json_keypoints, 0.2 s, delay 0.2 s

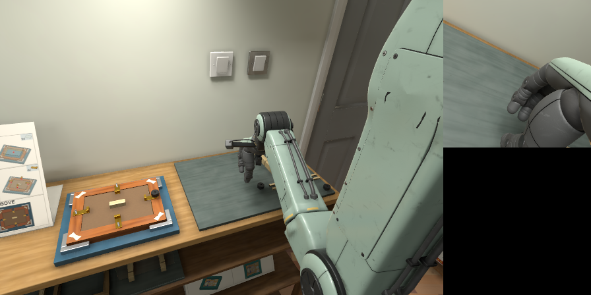R 488 -167 107, 0 1 -100, 87 -49 0, 29, tips 20 32 148, 31 80 150, 8 80 150, -13 49 80. Base. Camera 6 258 588, 71 -48 -52, -53 -85 5
{"arm": {"points": [487.2, -167.4, 227.3, 466.0, -154.7, 107.4, 509.2, -178.7, 107.3], "thumb": [19.9, 31.6, 148.3], "index": [30.7, 80.0, 149.7], "middle": [8.4, 80.2, 150.0], "ring": [-13.4, 48.6, 79.6]}, "base": [0.0, 0.0, 0.000]}

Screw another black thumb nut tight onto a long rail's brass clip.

{"arm": {"points": [463.7, -231.9, 215.4, 439.0, -226.1, 95.5, 487.3, -238.5, 95.3], "thumb": [19.7, 31.3, 149.1], "index": [30.7, 80.5, 150.3], "ring": [-13.4, 48.3, 79.3]}}
